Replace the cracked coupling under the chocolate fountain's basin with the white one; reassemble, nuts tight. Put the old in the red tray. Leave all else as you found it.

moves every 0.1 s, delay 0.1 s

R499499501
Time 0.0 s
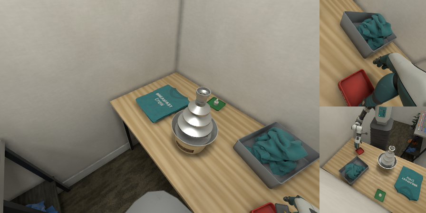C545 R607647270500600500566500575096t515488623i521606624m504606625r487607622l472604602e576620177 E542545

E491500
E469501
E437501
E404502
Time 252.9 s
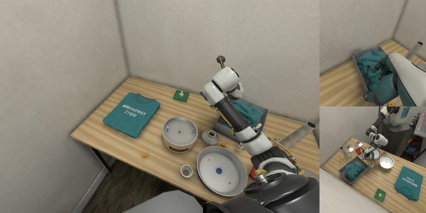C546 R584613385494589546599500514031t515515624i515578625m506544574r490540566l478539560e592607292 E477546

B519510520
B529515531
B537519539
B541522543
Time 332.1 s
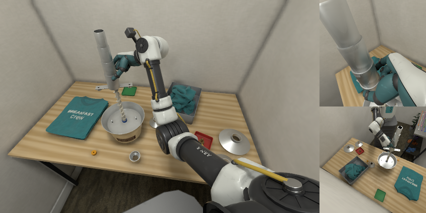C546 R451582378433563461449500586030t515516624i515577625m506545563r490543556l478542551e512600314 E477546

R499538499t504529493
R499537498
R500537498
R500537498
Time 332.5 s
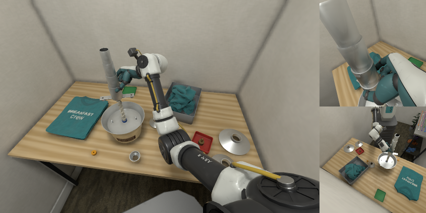C546 R451598378434564461449501586030t515516624i515577625m506545563r490543556l478542551e514607309 E477546

R500537498
R500537498
R500537499
R500537499
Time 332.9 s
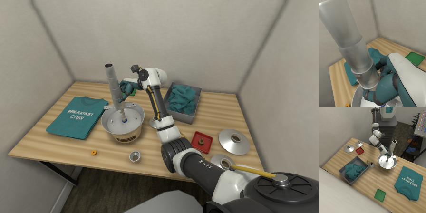C546 R451614378434564460449501586030t515516624i515577625m506545563r490543556l478542551e517612304 E477546

R499535499
R499533498
R499524498
R500515498
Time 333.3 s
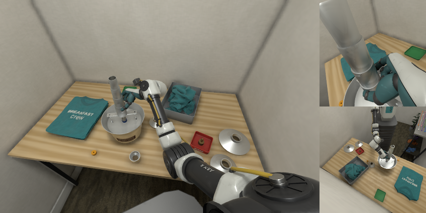C546 R451628378434564460449501586030t515516624i515577625m506545563r490543556l478542551e518616301 E477546

R500506499
hold
hold
hold
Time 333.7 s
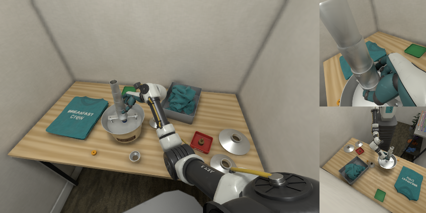C546 R451632378434564460449501586030t515516624i515577625m506545563r490543556l478542551e519616300 E477546

hold
hold
R500496499
hold
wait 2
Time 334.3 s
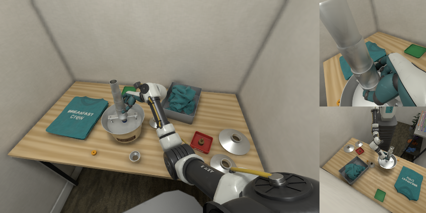C546 R451631378434564461449501586030t515516624i515577625m506545563r490543556l478542551e519616300 E477546

R499499499
R499500499501499500500
R499502499
R500503499
R500505499
